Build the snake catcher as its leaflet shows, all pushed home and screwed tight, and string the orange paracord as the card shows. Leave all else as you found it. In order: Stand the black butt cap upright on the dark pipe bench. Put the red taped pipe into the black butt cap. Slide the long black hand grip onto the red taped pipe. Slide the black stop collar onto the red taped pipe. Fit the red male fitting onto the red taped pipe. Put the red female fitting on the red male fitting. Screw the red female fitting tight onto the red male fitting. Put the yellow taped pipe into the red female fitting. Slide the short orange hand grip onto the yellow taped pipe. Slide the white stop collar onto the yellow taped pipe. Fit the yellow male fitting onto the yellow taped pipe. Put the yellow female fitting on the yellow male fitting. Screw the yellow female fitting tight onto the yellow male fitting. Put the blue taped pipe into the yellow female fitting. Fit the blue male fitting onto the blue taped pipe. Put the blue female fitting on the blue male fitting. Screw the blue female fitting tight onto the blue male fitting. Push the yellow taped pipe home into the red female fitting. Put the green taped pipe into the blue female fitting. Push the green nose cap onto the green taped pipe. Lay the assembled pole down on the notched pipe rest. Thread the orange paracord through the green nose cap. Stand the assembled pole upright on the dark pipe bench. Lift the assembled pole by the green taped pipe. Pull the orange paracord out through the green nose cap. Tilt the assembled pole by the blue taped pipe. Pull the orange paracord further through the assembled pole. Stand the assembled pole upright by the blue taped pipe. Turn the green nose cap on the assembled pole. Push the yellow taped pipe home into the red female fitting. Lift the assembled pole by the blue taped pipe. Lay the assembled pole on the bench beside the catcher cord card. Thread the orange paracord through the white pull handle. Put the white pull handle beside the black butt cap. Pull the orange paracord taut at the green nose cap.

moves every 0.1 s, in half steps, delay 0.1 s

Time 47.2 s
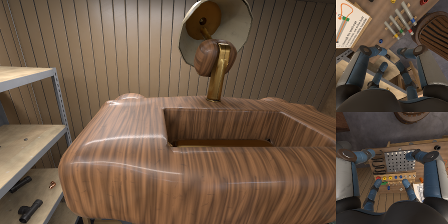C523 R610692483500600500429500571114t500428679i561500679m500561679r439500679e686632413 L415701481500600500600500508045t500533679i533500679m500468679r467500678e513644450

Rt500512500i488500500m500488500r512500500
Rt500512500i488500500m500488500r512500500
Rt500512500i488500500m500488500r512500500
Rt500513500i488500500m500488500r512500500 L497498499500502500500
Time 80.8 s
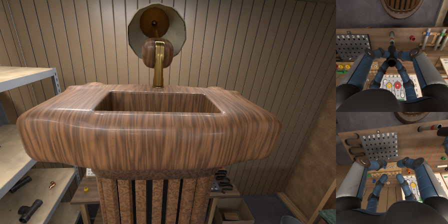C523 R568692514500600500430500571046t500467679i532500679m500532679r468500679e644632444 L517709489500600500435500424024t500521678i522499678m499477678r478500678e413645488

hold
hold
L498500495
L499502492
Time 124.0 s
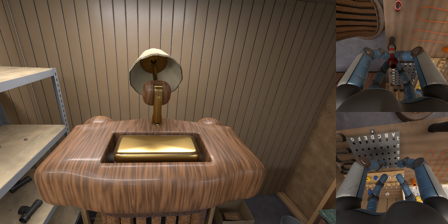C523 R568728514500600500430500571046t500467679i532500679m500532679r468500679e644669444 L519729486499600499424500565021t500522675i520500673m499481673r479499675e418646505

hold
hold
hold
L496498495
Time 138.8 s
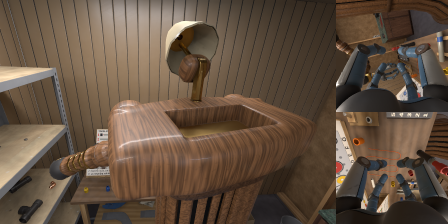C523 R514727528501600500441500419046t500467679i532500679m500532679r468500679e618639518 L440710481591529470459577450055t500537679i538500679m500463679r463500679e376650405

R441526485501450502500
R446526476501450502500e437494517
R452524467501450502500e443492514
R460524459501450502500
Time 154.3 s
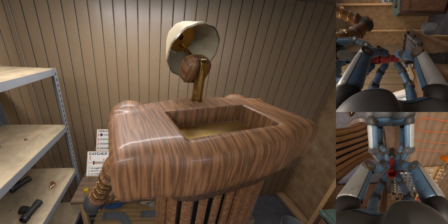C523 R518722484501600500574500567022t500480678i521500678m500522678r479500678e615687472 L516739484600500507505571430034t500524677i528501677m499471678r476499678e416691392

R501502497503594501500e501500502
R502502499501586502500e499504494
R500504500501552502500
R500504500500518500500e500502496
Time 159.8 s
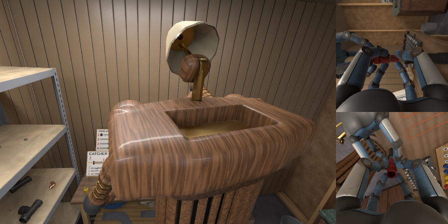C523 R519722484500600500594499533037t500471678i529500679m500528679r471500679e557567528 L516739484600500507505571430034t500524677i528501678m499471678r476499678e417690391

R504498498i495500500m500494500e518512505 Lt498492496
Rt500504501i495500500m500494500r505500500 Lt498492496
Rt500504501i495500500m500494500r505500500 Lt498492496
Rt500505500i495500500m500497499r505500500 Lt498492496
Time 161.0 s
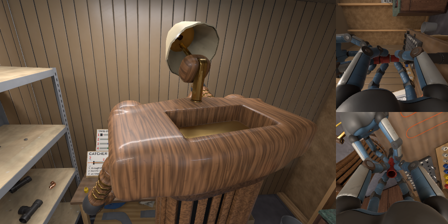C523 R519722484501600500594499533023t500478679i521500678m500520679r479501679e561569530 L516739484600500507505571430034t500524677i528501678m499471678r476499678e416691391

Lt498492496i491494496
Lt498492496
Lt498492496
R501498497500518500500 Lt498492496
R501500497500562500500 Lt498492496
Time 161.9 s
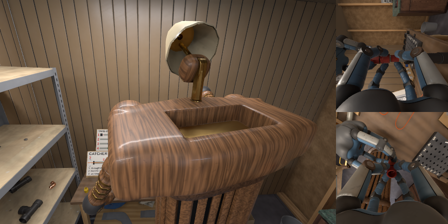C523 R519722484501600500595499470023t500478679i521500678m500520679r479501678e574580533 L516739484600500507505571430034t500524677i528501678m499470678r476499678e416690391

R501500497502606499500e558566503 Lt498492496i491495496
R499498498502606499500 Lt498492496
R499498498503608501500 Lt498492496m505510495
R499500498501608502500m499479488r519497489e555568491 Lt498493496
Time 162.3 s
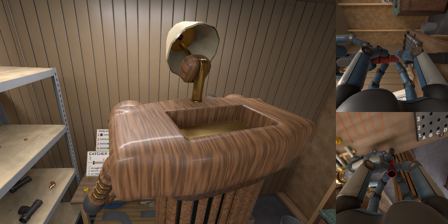C523 R519722484501600500542500409023t500478679i521500678m501520679r479501678e589595534 L516739484600500507505571430034t500524677i528501678m499470678r476499678e416691391

R501500497500608500500 Lt498493496
R501500497502608499500 Lt498493496m505511495
R501500497503608501500 Lt498493496r514509492
R499500498503606501500 Lt498493497
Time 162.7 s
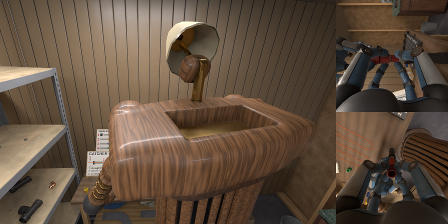C523 R519722484501600500460500408023t500478679i521500678m500520679r479501678e601611531 L516739484600500507505571430034t500524677i528501678m500470678r476499678e416691391

R500500500500606500500e540572471 Lt498492496
R502500499500608500500 Lt498493497
R501500497503608501500 Lt498492496
R501498497502608499500 Lt498493497
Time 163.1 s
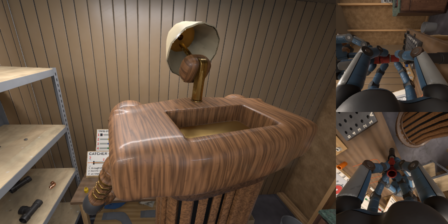C523 R519722484500600499405500468023t500478679i521500678m500520679r479500678e611628525 L516739484600500507505571430034t500524677i528501678m500470678r477499678e416691391

R501500497502608499500i481502489m498480489e524576456 Lt498493497
R499500498502608499500 Lt498493497
R499500498502610499500 Lt498492496
R501500497502612499500 Lt498492496
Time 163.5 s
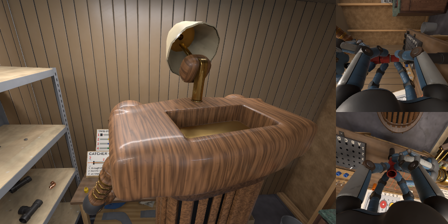C523 R519723484500600499413501549023t500478679i521500678m500520679r479500678e618646514 L516739484600500507505571430034t500524677i528501678m500470678r477499678e416691391

R501498497502614499500 Lt498492496r514509493
R501500497502614499500e503582429 Lt498492496
R501500497504612498500 Lt498493496
R501498497504612498500 Lt498493496
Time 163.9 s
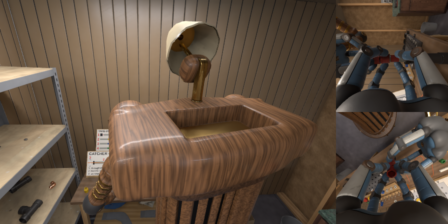C523 R519723484500600499482501598023t500478679i521500678m500520679r479500678e621666498 L516739484600500507505571430034t500524677i528501678m500470678r477499678e416691391

R501498497502612499500 Lt498493497
R501500497502608499500e478570411 Lt498492497
R500500496502600499500 Lt498493497
R498498496502596499500e479536448 Lt498493496m504511495
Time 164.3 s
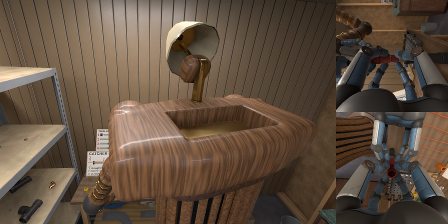C523 R519723484500600499563501578023t500478679i521500678m500520679r479500678e618683478 L516739484600500507505571430034t500524677i528501678m500470678r477499678e416691391

R499498498502594499500e489510485 Lt498493496
R502500499502592499500e497502499 Lt498492496
R501500497502564499500e498502496 Lt498492497
R501500497500526500500 Lt498493497
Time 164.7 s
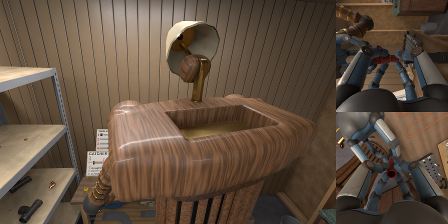C523 R519723484500600500599500516023t500478679i521500678m499520679r479500678e615688470 L516739484600500507505571430034t500524677i528501678m499470678r477499678e416691392

Lt498492496
Lt498492496
Rt500513493i484500491m499482490r518498490 Lt498492496
Rt500506497i492500496m500492496r508499496 Lt498493496
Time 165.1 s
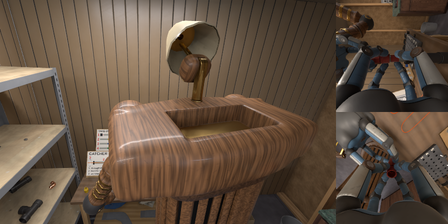C523 R519723484500600500600500504023t500478679i521500678m499520679r479500678e615688469 L516739484600500507505571430034t500524678i528501678m499470678r477499678e417690392

R501500497502496499500t500499500i501500500m500501500r499500500 Lt498493496
R501500497502464499500t500499500e510476542 Lt498493496
R501500497500420500500t500498500i502500500m500501500r499500500 Lt498492497
R502498499498394501500t500498500i502499500m500502500r498500500e524430594 Lt498492497
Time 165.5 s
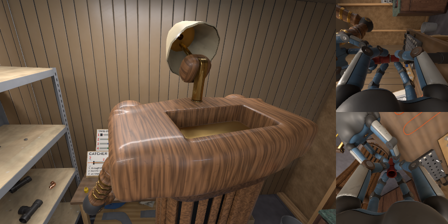C523 R519723484501600501597499525026t500476679i523501678m499522679r477500679e616686473 L516739484600500507505571430034t500524677i528501678m500470678r477499678e417690392

R502498499498388501500t500496500i503499500m501504500r496500500 Lt498492497
R501498497498386501500t500496500i506499500m501507499r495500500e514416595 Lt498492496
R501498497498386501500i504500500m501505500 Lt498492496
R501498497498386501500 Lt498492496
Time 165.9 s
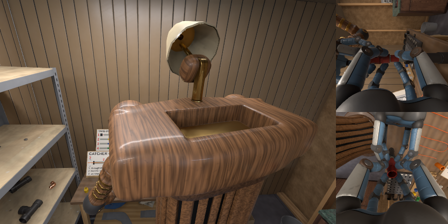C523 R519723484501600501545499590035t500472679i527500678m500527679r473500679e620670494 L516739484600500507505571430034t500524678i528501678m499470678r477499678e417691392

R499498498497386499500m500501500e494410579 Lt498492496
R501498497497388499500 Lt498492496
R500498500498390501500 Lt498492496
R502498499496392502500i501500500e481414555 Lt498492496
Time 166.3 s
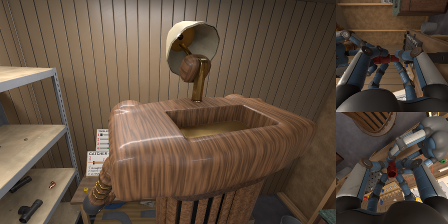C523 R519723484501600501460499592037t500472679i528500678m500529679r472500679e618651511 L516739484600500507505571430034t500524678i528501678m500470678r477499678e416691391

R501498497497392499500 Lt498492496
R501498497497392499500 Lt498492496m505510496
R502498499498394501500e470418540 Lt498492496
R502500499498394501500 Lt498492496
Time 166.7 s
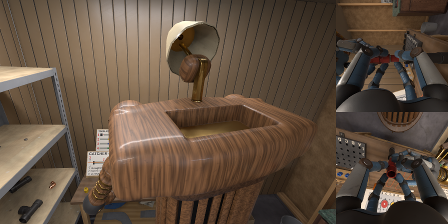C523 R519723484501600500405501532038t500472679i529500678m500529679r472500679e612632523 L516739484600500507505571430034t500524678i528501678m500470678r477499678e416691391

R499498498498392501500 Lt498492496
R501498497497392499500e454420529 Lt498492496
R501498497499392498500 Lt498492496
R499498498500394500500e450424520 Lt498492496
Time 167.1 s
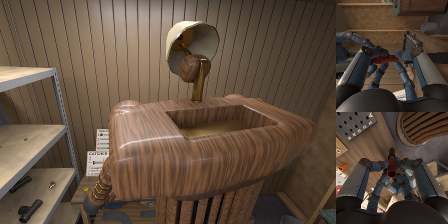C523 R519723484501600500413501451038t500472679i529500678m500529679r472500679e603615530 L516739484600500507505571430034t500524678i528501678m500470678r477499678e416691391

R501498497498394501500 Lt498492496
R502498499498392501500 Lt498492496
R502498499500392500500e444430507 Lt498492496
R502498499500392500500 Lt498492496
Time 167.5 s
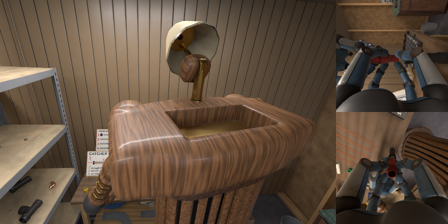C523 R518723484500600500478500402038t500472679i529500678m500529679r472500679e592599534 L516739484600500507505571430034t500524678i528501678m500470678r477499678e416690391

R501498497499394498500e434432499 Lt498492496
R501498497499394498500 Lt498492496
R501498497498392501500e434434490 Lt498492496
R501498497498392501500 Lt498492496
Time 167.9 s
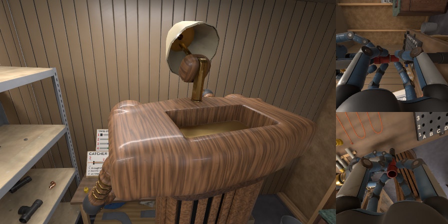C523 R519723484501600500557500418038t500472679i529500678m500529679r472500679e577584534 L516739484600500507505571430034t500524678i528501678m500470678r477499678e417690391

R502498499500392500500 Lt498492496
R502498499500390500500e418440473 Lt498492496
R502498499499394498500e433448477 Lt498492496
R501498497499402498500e468476488 Lt498492495
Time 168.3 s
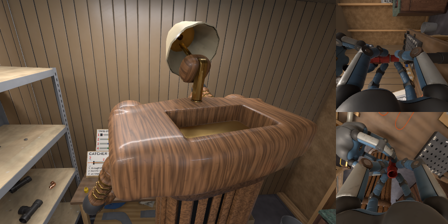C523 R518723484500600500599500489038t500472679i529500678m500529679r472500679e561570530 L516739484600500507505571430034t500524678i528501678m500470678r477499678e416691391

R504500498500424500500e492494497 Lt498492495
R505500498500462500500 Lt498492496
Lt498492496
R502500499 Lt498492496
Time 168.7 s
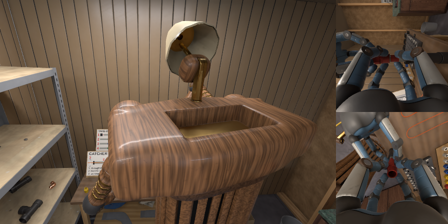C523 R519723484501600500594499534038t500472679i529500678m500529679r472500679e556567528 L516739484600500507505571430034t500524677i528501678m500470678r477499678e416691391

Lt498492496
R501498497t500505500i496500500m500495500r505500500e511504504 Lt498492496
Re518510507 Lt498492496
Rt500505500i496500500r505500500 Lt498492496m504511495
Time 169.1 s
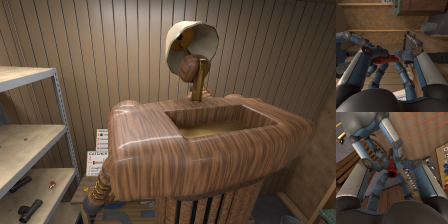C523 R518723484501600500594499533034t500474679i528500679m500527679r473500679e557567529 L516739484600500507505571430034t500524677i528501678m500470678r477499678e416691391

Rt500505500i496500500m500495500r505500500 Lt498492496
Rt500505500i496500500m500495500r505500500 Lt498492496
Rt500506500i496500500m500495500r505500500 Lt498492496
Rt500500499i495500500m500500499r501500499 Lt498492496
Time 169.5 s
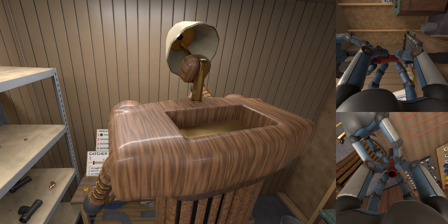C523 R519723484501600500594499533025t500479680i523500679m500523680r478500680e559568529 L516739484600500507505571430034t500524677i528501678m500470678r477499678e416691391

R502500499t500506497i493500497m500491496r508500496 Lt498492496
Rt500511493i486500492m500483491r516500491 Lt498492496
Rt500514493i484500490m500480490r519500490 Lt498492496
Rt500511494i487500493m500484492r516500492e511506504 Lt498492496
Rr515500492 Lt498492496
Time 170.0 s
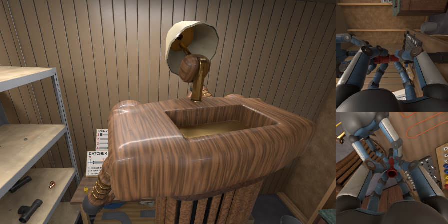C523 R519723484501600500594499533023t500480679i521500678m500522679r479500679e559568529 L516739484600500507505571430034t500524677i528501678m500470678r477499678e416691391

Rm500485492e516510506 Lt498492496
Lt498492496
Lt498492496
Lt498492496
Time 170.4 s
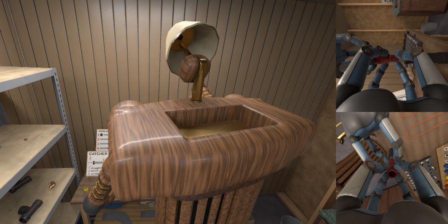C523 R519723484501600500594499533023t500480679i522500678m500522679r479500679e562570530 L516739484600500507505571430034t500524677i528501678m500470678r477499678e416691391

Lt498492496
R502500499500522500500 Lt498492496
R502500499500566500500 Lt498492496
R502500499501598502500t500511494i486500492m499484491 Lt498492496
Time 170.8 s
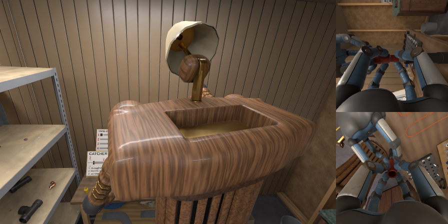C523 R518723484501600500598499519023t500480679i522500678m500522679r479500679e563571531 L516739484600500507505571430034t500524677i528501678m500470678r477499678e416691391

R504500498501608502500t500513493i484500491m499482490r518500490 Lt498492496
R504500498503610501500t500514493i482500490m499480489r520500489 Lt498492496
R502500499503610501500t500515492i481501489m499479488r521499488e564566506 Lt498492496
R500500500500608500500 Lt498492496
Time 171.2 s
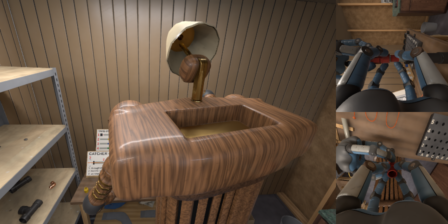C523 R519723484501600500573500432022t500480679i521500678m500522679r480500679e583588534 L516739484600500507505571430034t500524677i528501678m500470678r477499678e416690391

R500500500500608500500 Lt498492496
R502500499503608501500 Lt498492496
R501500497503606501500e553566492 Lt498492496
R503500497502606499500 Lt498492496
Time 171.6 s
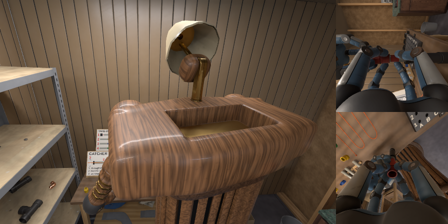C523 R519723485500600500509500400022t500480679i521500678m500522679r480500679e593600534 L516739484600500507505571430034t500524677i528501678m499470678r477499678e417690391

R501500497502604499500 Lt498492496
R502500499500604500500 Lt498492496
R502500499500604500500 Lt498492496
R501500497502604499500e539570474 Lt498492496
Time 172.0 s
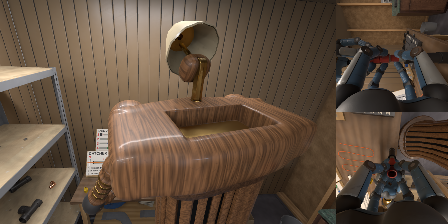C523 R519723485500600499434500425022t500480679i521500678m500522679r480500679e605616530 L516739484600500507505571430034t500524677i528501678m499470678r477499678e416690391

R501500497502606499500 Lt498492496
R501500497502608499500 Lt498492496
R501500497502610499500 Lt498492496
R501500497503610501500e527580453 Lt498492496
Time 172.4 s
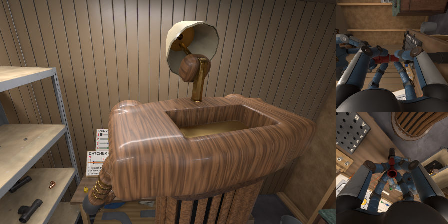C523 R519723485501600499400501498022t500480679i521500678m500522679r480500679e614633522 L516739484600500507505571430034t500524677i528501678m499470678r477499678e416690391

R500500496503608501500 Lt498492496
R500500496502608499500 Lt498492496
R501500497502610499500 Lt498492496
R501500497502610499500e509580432 Lt498493496
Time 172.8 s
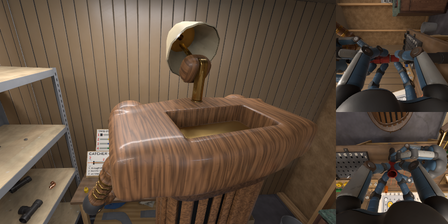C523 R519723484500600500432501573022t500480679i521500678m500522679r480500679e619652510 L516739484600500507505571430034t500524677i528501678m499470678r477499678e416691391

R498500496502608499500 Lt498493496
R498500496502598499500 Lt498493496m505511495
R499500498503558501500 Lt498493497
Lt498492497
